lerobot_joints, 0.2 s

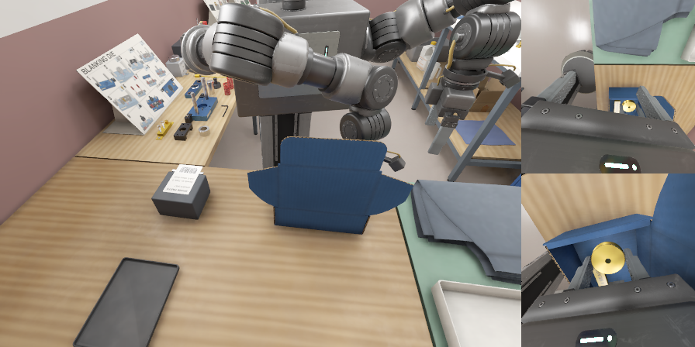R joints 109 -16 -109 95 -64 17 -56, 407 95 75, 0 0 -100, 98 -22 0, 55. L joints 144 44 -125 141 -65 27 67, 359 290 214, 1 0 -100, 91 -42 1, 110. Torso joints 704. Base. Camera 827 -120 578, -72 0 -69, 5 100 -5
{"right_j1.pos": 109.4, "right_j2.pos": -16.0, "right_j3.pos": -109.2, "right_j4.pos": 94.9, "right_j5.pos": -63.9, "right_j6.pos": 16.7, "right_j7.pos": -55.9, "right_grip.pos": 50, "left_j1.pos": 144.0, "left_j2.pos": 43.7, "left_j3.pos": -124.8, "left_j4.pos": 141.1, "left_j5.pos": -64.7, "left_j6.pos": 27.3, "left_j7.pos": 66.7, "left_grip.pos": 100, "t1.pos": 703.9, "forward.pos": 0.0, "left.pos": 0.0, "turn_left.pos": 0.0}

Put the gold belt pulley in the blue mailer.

{"right_j1.pos": 105.4, "right_j2.pos": -17.0, "right_j3.pos": -112.1, "right_j4.pos": 93.9, "right_j5.pos": -62.5, "right_j6.pos": 13.0, "right_j7.pos": -56.3, "right_grip.pos": 45, "left_j1.pos": 144.1, "left_j2.pos": 43.7, "left_j3.pos": -124.8, "left_j4.pos": 141.2, "left_j5.pos": -64.7, "left_j6.pos": 27.3, "left_j7.pos": 66.7, "left_grip.pos": 100, "t1.pos": 704.0, "forward.pos": 0.0, "left.pos": 0.0, "turn_left.pos": 0.0}
